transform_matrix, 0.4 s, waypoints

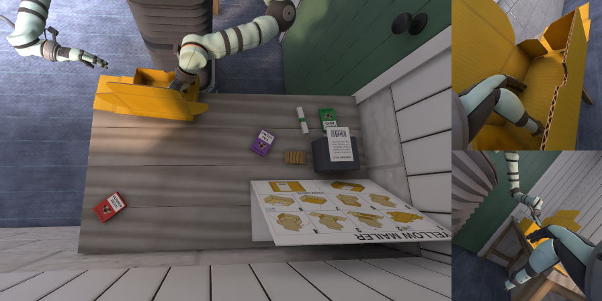R 346 -256 757, 4 60 -80, 27 76 58, 81, tips 13 -11 103, 18 88 105, 3 90 105. L 485 25 773, 3 -2 -100, -76 65 -4, 81, tips 12 11 103, 18 -89 104, 3 -90 105. Base. Camera 814 144 1500, -20 7 -98, 1 100 7
right matrix: -0.961 0.272 0.044 0.346 0.243 0.764 0.597 -0.256 0.129 0.585 -0.801 0.757; gripper: 0.081; thumb: 0.013 -0.011 0.103; index: 0.018 0.088 0.105; middle: 0.003 0.090 0.105
left matrix: -0.652 -0.758 0.032 0.485 -0.758 0.652 -0.024 0.025 -0.003 -0.040 -0.999 0.773; gripper: 0.081; thumb: 0.012 0.011 0.103; index: 0.018 -0.089 0.104; middle: 0.003 -0.090 0.105
base: 0.000 0.000 0.000

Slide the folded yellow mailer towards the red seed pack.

right matrix: -0.980 0.172 0.096 0.352 0.197 0.830 0.521 -0.269 0.010 0.530 -0.848 0.712; thumb: 0.013 -0.011 0.104
left matrix: -0.656 -0.755 0.023 0.484 -0.755 0.655 -0.023 0.026 0.002 -0.032 -0.999 0.761; thumb: 0.014 0.009 0.104; middle: 0.005 -0.090 0.106
